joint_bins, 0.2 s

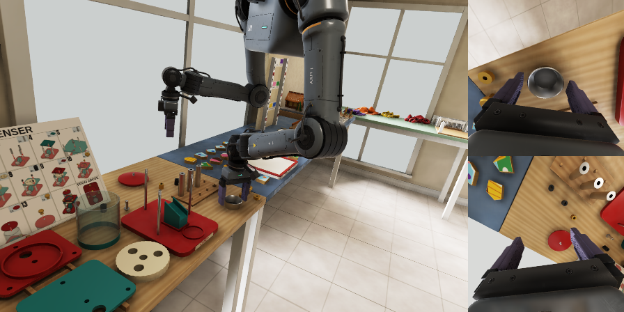R joints -18 3 -7 120 6 -102 2, 322 -224 204, 0 0 -100, 0 100 0, 94. L joints -5 24 -74 97 -6 -73 6, 102 31 31, 0 0 -100, 97 26 0, 86. Torso joints 786. Base. Camera 409 930 550, -29 -89 -35, -96 26 12

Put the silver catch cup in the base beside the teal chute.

128 128 128 128 128 128 128 255 129 126 127 122 129 132 128 233 128 128 128 128
